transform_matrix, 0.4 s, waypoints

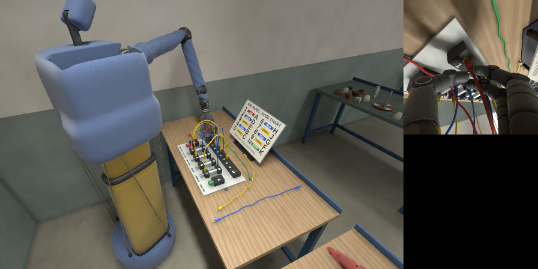R -223 -651 932, -48 28 -83, -83 -46 32, 0, tips 0 -14 158, 15 14 160, -15 1 157. Base. Camera -1072 355 1847, 56 -60 -57, -74 -67 -2
matrix: 0.294 -0.829 -0.476 -0.223 -0.843 -0.459 0.280 -0.651 -0.451 0.319 -0.834 0.932; gripper: 0.000; thumb: 0.000 -0.014 0.158; index: 0.015 0.014 0.160; middle: -0.015 0.001 0.157
base: 0.000 0.000 0.000

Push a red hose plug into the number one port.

matrix: 0.293 -0.829 -0.476 -0.223 -0.843 -0.459 0.282 -0.651 -0.452 0.319 -0.833 0.932; thumb: 0.000 0.000 0.149; index: 0.015 0.000 0.153; middle: -0.015 -0.009 0.153
